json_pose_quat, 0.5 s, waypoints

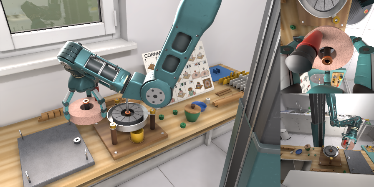R 460 -78 185, -1 0 -100, -24 97 0, 128, tips 0 -73 153, 62 36 154, -62 36 153. Base. Camera 140 552 633, 16 -85 -50, -98 -18 -2
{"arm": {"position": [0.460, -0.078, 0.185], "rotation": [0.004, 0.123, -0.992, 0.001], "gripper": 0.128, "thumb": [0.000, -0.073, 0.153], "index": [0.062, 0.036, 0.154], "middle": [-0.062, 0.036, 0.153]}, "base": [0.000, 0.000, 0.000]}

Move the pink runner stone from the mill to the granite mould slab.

{"arm": {"position": [0.546, 0.020, 0.083], "rotation": [0.000, 0.290, -0.957, -0.001], "gripper": 0.112, "thumb": [0.000, -0.036, 0.153], "index": [0.015, 0.009, 0.148], "middle": [-0.014, 0.009, 0.147]}}
